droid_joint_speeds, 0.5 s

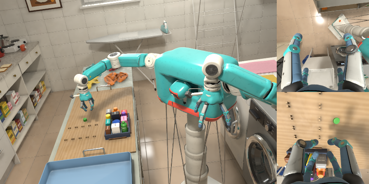R joints 24 84 -29 86 -94 84 -2, 396 -580 148, -1 1 -100, -99 -13 0, 36, tips 0 -25 123, 26 0 123, 0 25 123, -25 0 123. L joints 77 81 -35 120 -62 115 -25, 327 321 422, 0 0 -100, 0 -100 0, 126, tips 0 73 123, 73 0 123, 0 -73 123, -73 0 123. Torso joints 561. Base. Camera 1029 762 996, -55 -69 -47, -73 67 -12

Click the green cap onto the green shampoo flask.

[0.13, -0.27, -0.12, -0.80, -0.12, -0.13, -0.49, 0.71, 0.000, 0.000, 0.000, 0.000, 0.000, 0.000, 0.000, 0.000, 0.000, 0.000, 0.000, 0.000, 0.00, 0.00, 0.00, 0.00, 0.00, 0.00, 0.00, 0.00, 0.000, 0.000, 0.000, 0.000, 0.000, 0.000, 0.000, 0.000, 0.000, 0.000, 0.000, 0.000, 0.000, 0.000, 0.000, 0.000]
